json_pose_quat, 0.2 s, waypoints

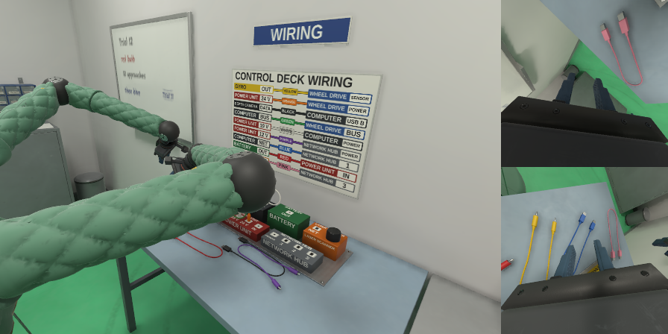R 665 193 137, -36 60 -72, 9 79 61, 35. L 740 428 174, 10 64 -76, -82 -38 -43, 36. Base. Camera 299 -764 587, 60 73 -34, 78 -62 4
{"right": {"position": [0.665, 0.193, 0.137], "rotation": [0.188, 0.020, -0.926, -0.326], "gripper": 0.035}, "left": {"position": [0.740, 0.428, 0.174], "rotation": [0.323, -0.823, 0.453, 0.116], "gripper": 0.036}, "base": [0.000, 0.000, 0.000]}

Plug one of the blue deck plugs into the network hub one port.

{"right": {"position": [0.635, 0.231, 0.119], "rotation": [0.291, -0.156, -0.907, -0.260]}, "left": {"position": [0.751, 0.438, 0.154], "rotation": [0.302, -0.754, 0.532, 0.239]}}
